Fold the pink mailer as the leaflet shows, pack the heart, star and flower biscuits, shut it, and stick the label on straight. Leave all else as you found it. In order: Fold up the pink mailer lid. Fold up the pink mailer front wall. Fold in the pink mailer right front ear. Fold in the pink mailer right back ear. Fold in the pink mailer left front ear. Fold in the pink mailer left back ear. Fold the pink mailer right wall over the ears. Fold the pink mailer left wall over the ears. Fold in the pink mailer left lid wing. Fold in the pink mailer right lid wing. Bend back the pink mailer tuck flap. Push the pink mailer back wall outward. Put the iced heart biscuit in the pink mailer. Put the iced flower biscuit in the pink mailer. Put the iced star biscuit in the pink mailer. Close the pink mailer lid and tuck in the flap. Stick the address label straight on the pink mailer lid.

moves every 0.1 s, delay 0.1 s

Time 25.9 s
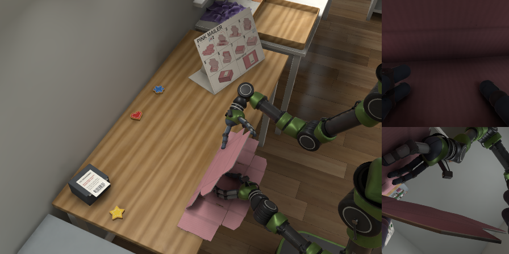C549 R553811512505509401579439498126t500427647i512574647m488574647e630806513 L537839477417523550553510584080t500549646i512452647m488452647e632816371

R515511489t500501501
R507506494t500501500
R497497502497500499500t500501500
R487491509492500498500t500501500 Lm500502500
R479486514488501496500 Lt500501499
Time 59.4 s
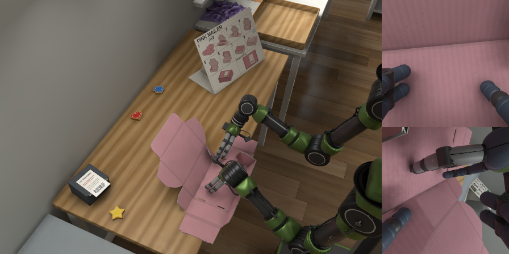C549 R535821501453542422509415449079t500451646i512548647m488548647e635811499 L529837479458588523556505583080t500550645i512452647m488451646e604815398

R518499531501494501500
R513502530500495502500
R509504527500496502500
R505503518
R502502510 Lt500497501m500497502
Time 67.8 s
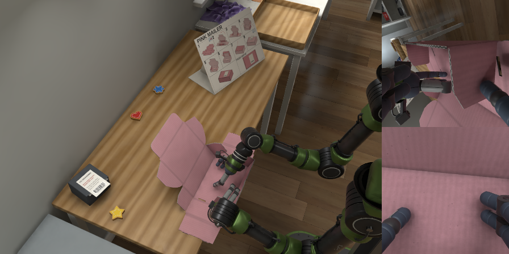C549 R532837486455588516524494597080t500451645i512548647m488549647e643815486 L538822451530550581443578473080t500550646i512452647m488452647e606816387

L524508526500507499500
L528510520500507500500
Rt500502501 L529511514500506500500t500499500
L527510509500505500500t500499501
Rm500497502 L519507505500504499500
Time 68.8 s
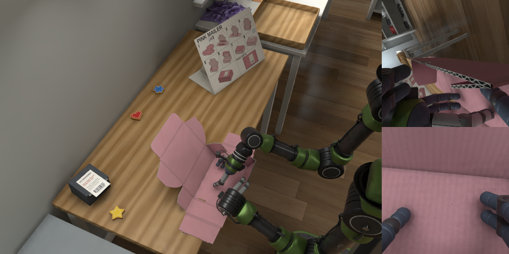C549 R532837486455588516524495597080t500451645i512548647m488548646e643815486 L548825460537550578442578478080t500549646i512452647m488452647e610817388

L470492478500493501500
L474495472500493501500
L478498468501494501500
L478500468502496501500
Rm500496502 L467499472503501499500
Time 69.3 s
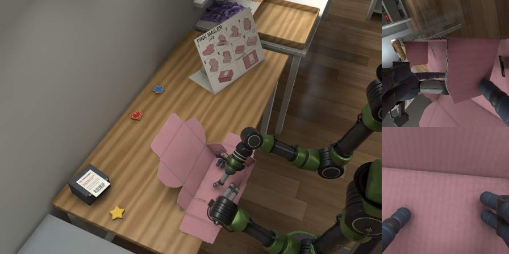C549 R532837486455588516524495597080t500451645i512548647m488548646e643815486 L537823450530550582443578473079t500549646i512452647m488452647e606816388

Rt500503500 L453497477504506497500
L439494483504511495500
L432493486504513494500
L429492489505514494500
L428495492505514494500
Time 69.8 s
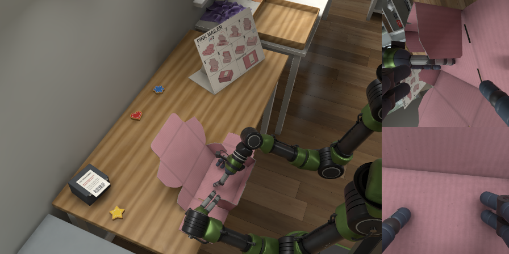C549 R532837486455588516524495597080t500451645i512548647m488549646e643815486 L514821441543542580446583486079t500549646i512452647m488452647e581809388

L433504498506513496500
L441515506506511498500
L459522515504506499500
Rt500502501m500495502 L477523523501500500500
L496518529497494500500
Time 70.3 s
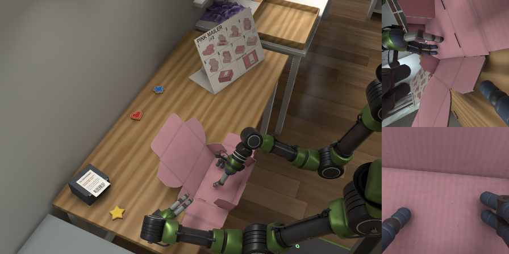C549 R532837486455588516524494597080t500451645i512548647m488549646e643815486 L494824442555534576448585499079t500549646i512452647m488452647e559794390

L511510531495491500500
L521499524495490500500
L528490514496490500500
Rm500495502 L531483505496489500500
L533480501497488500500
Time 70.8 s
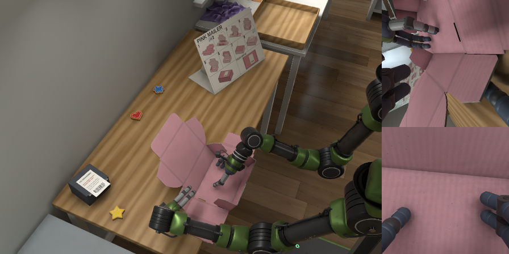C549 R532837486455588516524495597080t500451646i512548647m488548647e643815486 L499826451546539580449585488079t500549646i512452647m488452647e565798393

L535480503498488500500
L536482508498488499500
L535485515498491498500
L532489520498493498500
L528493526498495498500
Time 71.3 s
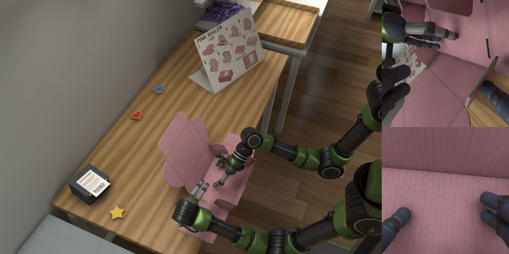C549 R532837486455588516524495597080t500451646i512548647m488548647e643815486 L511819454533542585452585477080t500550645i512452647m488452647e580807392

Rt500503500 L524498530499495498500
L519503534499495498500
L515508535500494498500
L508512535500494499500
L502516533500494499500
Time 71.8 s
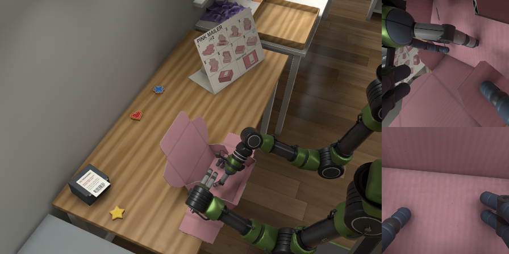C549 R532837486455588516524495597080t500451646i512548647m488548647e643815486 L519819466528542586456585472080t500549645i512452647m488452647e587810395

Rt500503500m500494502 L497518530500495499500
L494517525500496499500
Rm500494501 L494512517500497500500
L497506509
L501497497500500500500
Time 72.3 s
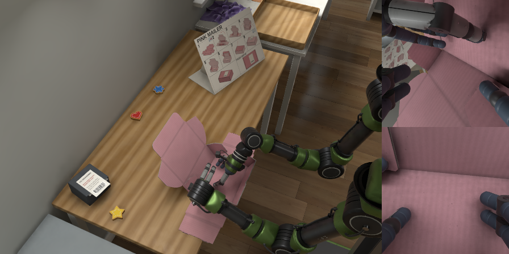C549 R532837486455588516524494597080t500451645i512548647m488548647e643815486 L518825476523542588458586470079t500548646i512452647m488452647e588810398

L505490487500502500500
L507486478500504501500
Rt500503500 L506485472500505501500t500501500
L503487469500506501500
Rm500494502 L498490467501506501500
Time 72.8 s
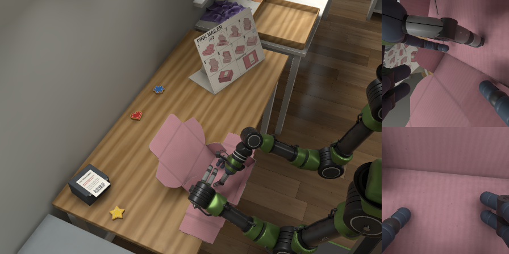C549 R532837486455588516524495597080t500451645i512548647m488548646e643815486 L520821469526542587457585471079t500548646i512452647m488452647e588811396

L492494466501506501500
L488499466501506501500
L485502470501505501500
L485504476501504501500
L489503485
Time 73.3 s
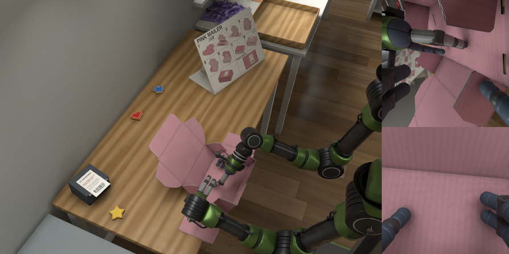C549 R532837486455588516524495597080t500451645i512548647m488548646e643815486 L516820456532541585453585476080t500549646i512452647m488452647e586810392

Rt500503501 L494502492
hold
hold
hold
L499501502497500502500t500496500i500504500m500504500
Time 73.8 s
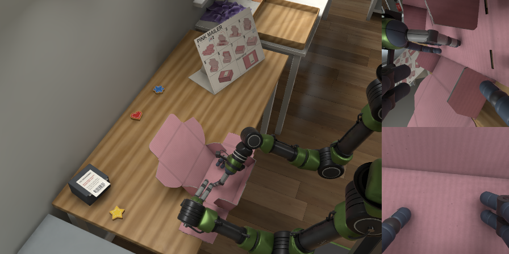C549 R532837486455588516524495597080t500451646i512548647m488548646e643815486 L514820453533541585452585477080t500549646i512452647m488452647e584809391

L499502503493500503500t500495500i500505500m500505500
L498503504488499505500t500495500m500505500
L498504504485499506500t500495500i500505500m500505500
Rm500493502 L497504504483498507500t500495500i500505500m500505500
L497504504482498507500t500495500i500505500m500505500
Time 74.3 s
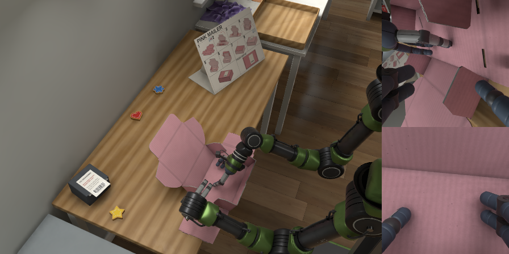C549 R532837486455588516524495597080t500451646i512548647m488548646e643815486 L514822454530553580449579467068t500543646i512458647m488457647e584809393

L497504505482498507500t500495500i500505500m500505500
L497504505482499507500t500495500i500505500m500505500
L498504505482499507500t500495500i500505500m500505500
L498504505482499507500t500495500i500505500m500505500
L497504505482499507500t500495500i500505500m500505500
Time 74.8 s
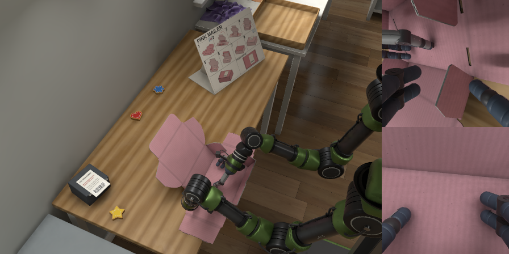C549 R532837486455588516524495597080t500451646i512548647m488548646e643815486 L512824455522573565443564448054t500536646i512465647m488464647e582808398

Rt500503500 L497504505482499507500t500495500i500505500m500505500
L497505505483499507500t500495500i500505500m500505500
L498505505483498507500t500495500i500505500m500505500
L498506505483498507500t500495500i500506500m500505500
L498506505484499506500t500495500i500506500m500505500
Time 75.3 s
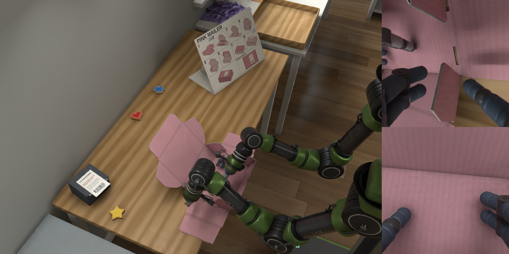C549 R532837486455588516524495597080t500451645i512548647m488548646e643815486 L511826456514588546439544434040t500529646i512472647m488471647e582806404

L499508505488499505500t500495500i500506500m500505500
L500509505492500503500t500495500i500506500m500505500
L501510504t500495500i500506500m500505500
L501509504t500495500i500506500m500505500
Lt500495500i500506500m500505500
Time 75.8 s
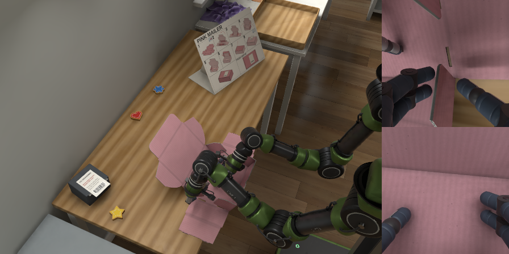C549 R532837486455588516524495597080t500451645i512548647m488548646e643815486 L510829458509594533438532428024t500521646i512480647m488478647e582805408

Lt500495500i500506500m500505500
Lt500495500i500506500m500505500
L500501500t500495500i500506500m500505500
Lt500495500i500506500m500505500
Lt500495500i500506500m500505500
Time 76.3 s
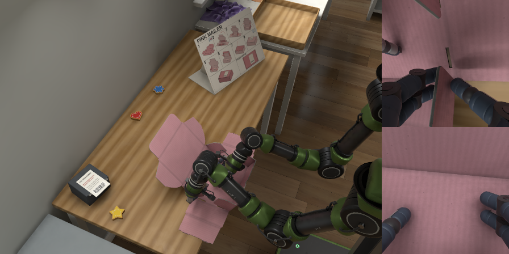C549 R532837486455588516524495597080t500451645i512548647m488548646e643815486 L511830458509594533438532428009t500514646i512489647m488485647e583805408

Lt500495500i500506500m500505500
Lt500499500i500501500m500505500
Li500501499m500506500
L501501501500499500500t500500499m500506499
L504502500501497501500t500493497i500507497m500503498
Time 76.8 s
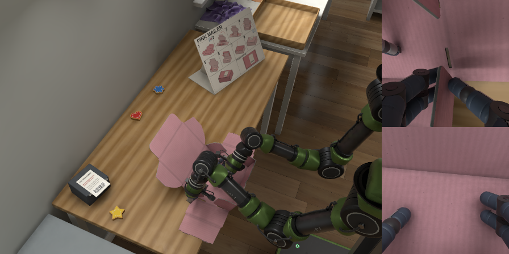C549 R532837486455588516524495597080t500451645i512548647m488548646e643815486 L510831458509594533438532428003t500512646i512491648m488493647e583805408

L508504499501495502500t500485494i500513495m500507496
L511507498503492505500t500479489i500518492m500511493
L513508498505490509500t500479489i500519491m500513493
L513510498507489512500
L513511498507489513500t500481490
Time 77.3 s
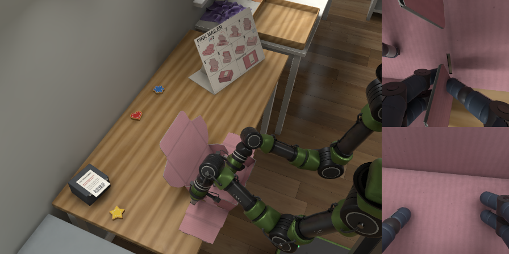C549 R532837486455588516524495597080t500451645i512548647m488548646e643815486 L513833457500593537443530424000t500508644i512493647m488495645e587808406

L512512498508490513500
L511514498507490512500
L510515499507491511500
L508515499506492509500
L506512499504495506500t500483492i500519490m500515493
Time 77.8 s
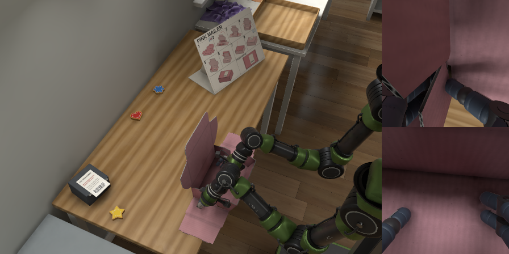C549 R532837486455588516524495597080t500451645i512548647m488548646e643815486 L516837457478587544448528419000t500507644i512492647m488494645e600814398

L504509500502497503500
L503508500
hold
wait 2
R501500501
R501487501
